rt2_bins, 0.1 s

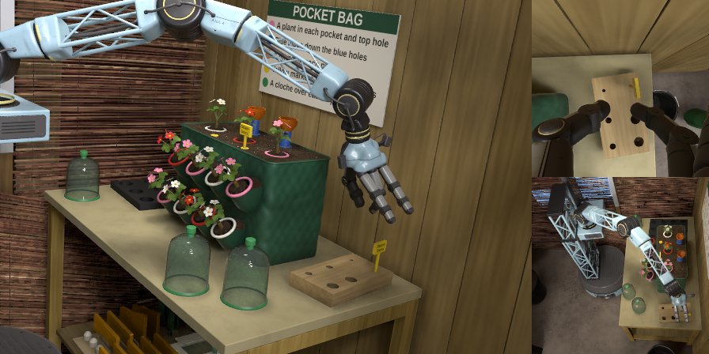R 740 -703 215, 31 -8 -95, -19 -98 2, 27, tips 0 -26 176, 30 122 159, 0 24 178, -30 125 157. Camera -540 -1615 682, 68 68 -27, 72 -68 11

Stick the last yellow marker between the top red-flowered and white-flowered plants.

0 131 120 120 123 126 137 208 128 128 128 128 128 128 128 128 128 128 128 128
